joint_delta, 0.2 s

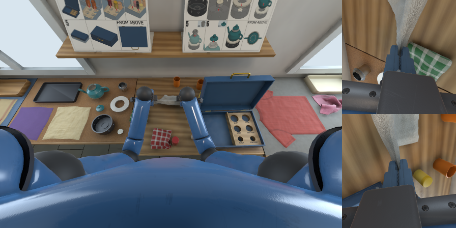R joints -21 9 107 -9 -92 -72, 544 -77 160, 43 0 -90, 90 0 43, 6. L joints -14 7 111 -6 -92 -78, 546 128 165, 44 0 -90, -90 0 -44, 6. Torso joints 745. Base. Head 0 63. Camera 94 0 851, 45 0 -89, 0 -100 0

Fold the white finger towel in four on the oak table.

R497498520485524499501 L499501518491520499501 B500500500
